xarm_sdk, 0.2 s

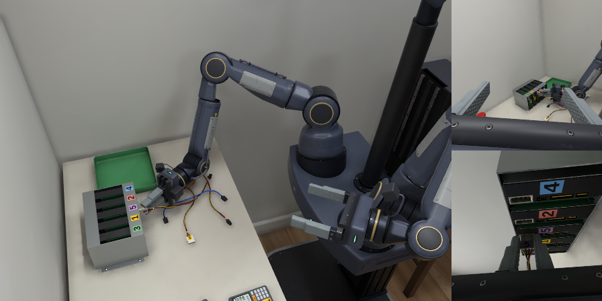R 633 -120 871, 82 57 0, 0 0 -100, 20. L 332 230 1182, 73 -68 -7, -67 -71 -23, 110. Camera 648 693 1845, -22 -69 -69, -95 30 0
right.set_servo_cartesian([632.8, -120.5, 870.5, -90.1, 0.2, -55.3])
right.set_gripper_position(153)
left.set_servo_cartesian([332.1, 230.1, 1182.3, -107.4, -76.2, -115.7])
left.set_gripper_position(850)

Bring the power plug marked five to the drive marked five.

right.set_servo_cartesian([636.8, -120.9, 871.1, -90.1, 0.2, -55.5])
right.set_gripper_position(77)
left.set_servo_cartesian([332.2, 230.3, 1182.2, -107.1, -76.2, -116.0])
